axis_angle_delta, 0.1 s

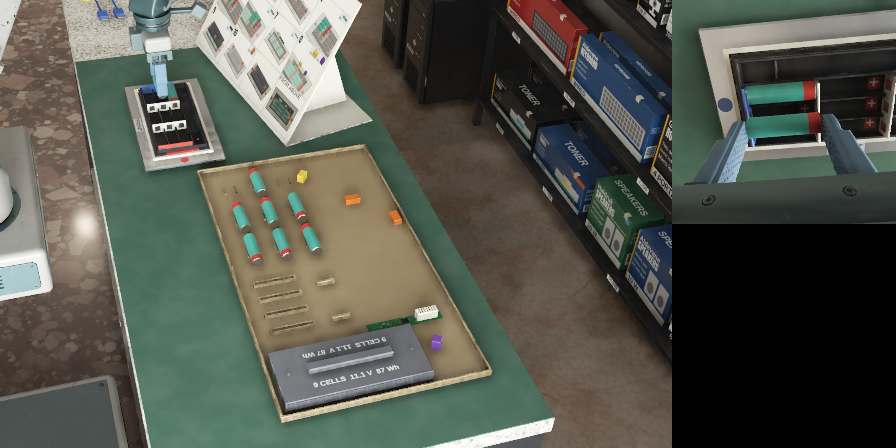R 423 338 64, 1 1 -100, -1 -100 -1, 64. Base. Camera 219 -1300 1105, 25 71 -65, 95 -30 4

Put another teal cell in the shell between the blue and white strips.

position: -0.1 0.1 -0.3; gripper: 5.4
base: 0.0 0.0 0.0
